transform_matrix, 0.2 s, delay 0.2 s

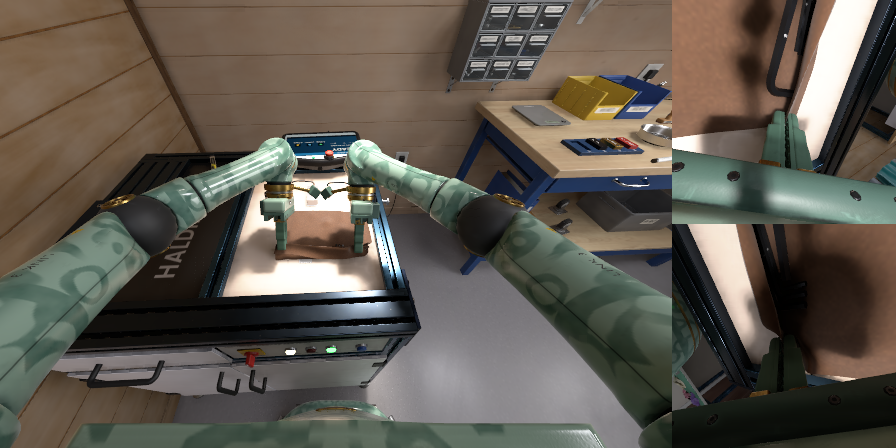R 467 -56 925, -58 2 -82, 82 -3 -58, 3. L 474 137 926, -57 1 -82, -82 2 57, 2. Base. Head 0 49. Camera 139 0 1387, 66 0 -75, 0 -100 0
right matrix: 0.036 0.817 -0.576 0.467 0.999 -0.028 0.023 -0.056 0.002 -0.576 -0.817 0.925; gripper: 0.003
left matrix: -0.026 -0.819 -0.573 0.474 -1.000 0.024 0.011 0.137 0.004 0.573 -0.820 0.926; gripper: 0.002
base: 0.000 0.000 0.000
head: 0.000 0.850

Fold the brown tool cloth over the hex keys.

right matrix: 0.036 0.818 -0.575 0.471 0.999 -0.028 0.022 -0.056 0.002 -0.575 -0.818 0.923; gripper: 0.005
left matrix: -0.026 -0.819 -0.573 0.476 -1.000 0.023 0.012 0.136 0.004 0.573 -0.819 0.922; gripper: 0.001
head: 0.002 0.851
